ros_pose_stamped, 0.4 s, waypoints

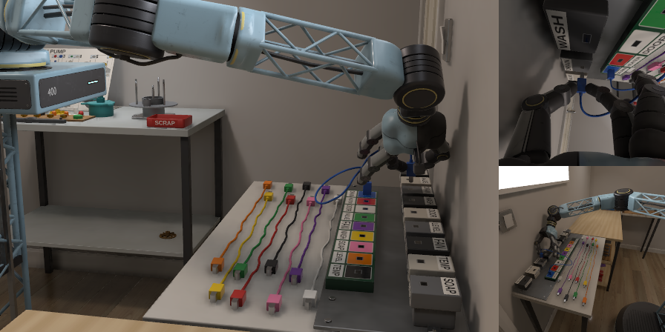R 899 5 115, 5 74 -67, -100 1 -7, 13, tips 0 -20 176, 30 96 176, 0 16 179, -30 94 176. Base. Camera 799 -1277 394, -17 96 -22, 98 17 0
pose: {position: {x: 0.8985, y: 0.0054, z: 0.1147}, orientation: {x: -0.654, y: 0.640, z: 0.262, w: 0.307}}
gripper: {position: 0.0132}
thumb: {thumb_x: 0.0000, thumb_y: -0.0203, thumb_z: 0.1759}
index: {index_x: 0.0303, index_y: 0.0956, index_z: 0.1760}
middle: {middle_x: 0.0000, middle_y: 0.0162, middle_z: 0.1786}
ring: {ring_x: -0.0303, ring_y: 0.0944, ring_z: 0.1758}
base: {forward: 0.0000, left: 0.0000, turn_left: 0.000}

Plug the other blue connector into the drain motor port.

pose: {position: {x: 0.8986, y: 0.0122, z: 0.1037}, orientation: {x: -0.653, y: 0.642, z: 0.253, w: 0.311}}
gripper: {position: 0.0001}
thumb: {thumb_x: 0.0000, thumb_y: -0.0135, thumb_z: 0.1737}
index: {index_x: 0.0303, index_y: 0.0947, index_z: 0.1760}
middle: {middle_x: 0.0000, middle_y: 0.0056, middle_z: 0.1744}
ring: {ring_x: -0.0303, ring_y: 0.0949, ring_z: 0.1760}
